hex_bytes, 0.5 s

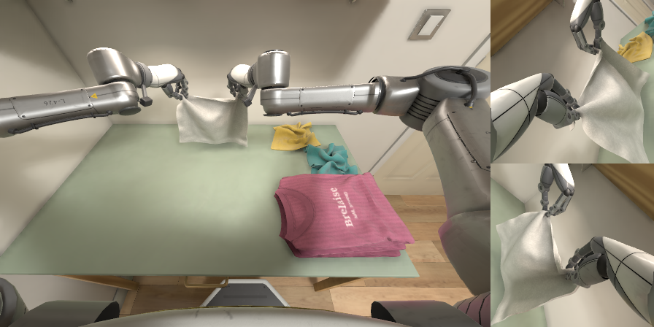R -19 309 597, 1 87 50, -70 -35 62, 0, tips 19 50 133, 26 67 135, 6 62 136, -11 59 132. L -233 309 598, 0 87 50, -71 35 -61, 0, tips 17 -43 134, 25 -59 137, 7 -59 137, -11 -51 131. Base. Head 0 49. Camera 1331, 0 76 66, 100 0 0

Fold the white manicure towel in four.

800800800800800800FFF800800800800800800800800800800800800800800800800800800FFF800800800800800800800800800800800800800800800800800
